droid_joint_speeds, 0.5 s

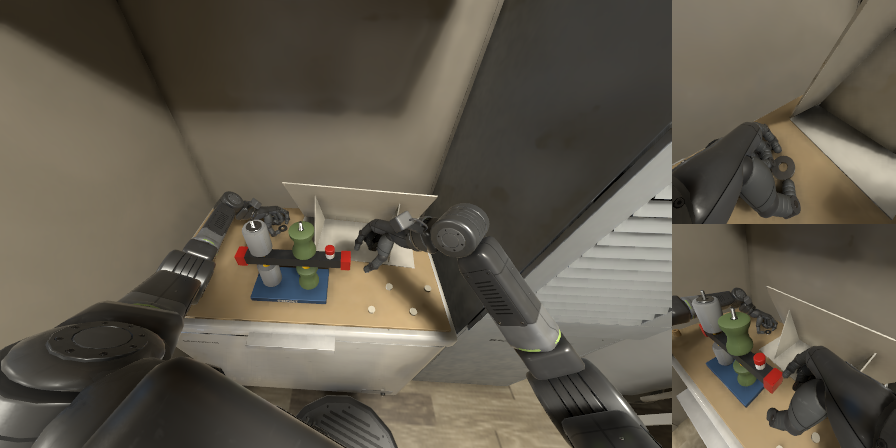R joints 48 12 -48 107 57 -78 38, 389 105 1061, -32 39 -87, 77 64 0, 32, tips 16 15 124, 15 79 125, 6 43 74, -10 40 66, -22 39 59. L joints 37 39 -4 41 78 -64 -29, 547 462 860, 0 -50 -87, -100 0 0, 26, tips 16 -18 107, 16 -75 108, 6 -43 74, -10 -40 66, -21 -39 60. Torso joints 385. Base. Head 23 44. Camera 68 35 1481, 66 28 -70, 40 -92 0

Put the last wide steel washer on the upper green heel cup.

[0.00, 0.00, 0.00, 0.00, 0.00, 0.00, 0.00, 0.67, 0.000, 0.000, 0.000, 0.000, 0.000, 0.000, 0.000, 0.000, 0.000, 0.000, 0.000, 0.000, 0.000, 0.000, 0.000, 0.00, 0.00, 0.00, 0.00, 0.00, 0.00, 0.00, 0.81, 0.000, -0.008, 0.000, 0.003, 0.012, 0.000, 0.000, 0.000, 0.000, 0.000, 0.000, 0.000, 0.000, 0.000, 0.000, 0.000, 0.000, 0.000, 0.000, 0.00, 0.00]
